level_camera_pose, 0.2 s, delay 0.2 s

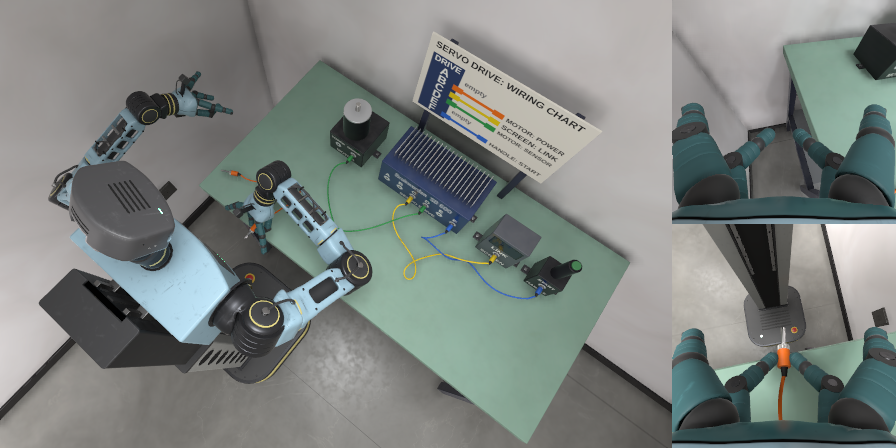R -251 1109 350, -42 84 -35, -65 -1 76, 112, tips 19 -86 120, 19 86 120, -19 13 131, -19 -14 132. L -372 1043 747, 66 53 53, 63 0 -77, 112, tips 19 86 120, 19 -86 120, -19 -18 131, -19 18 131. Base. Camera 1187, 0 95 31, 100 0 0
R437777338458584465435499576112t500500500i500500500m500500500r500500500 L407761437566553553563500423112t500500500i500500500m500500500r500500500 B500500500

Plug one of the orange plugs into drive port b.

R448773345438577483473500596112m500486495r500513495 L407761437566553554563500423112t500499501r500501500
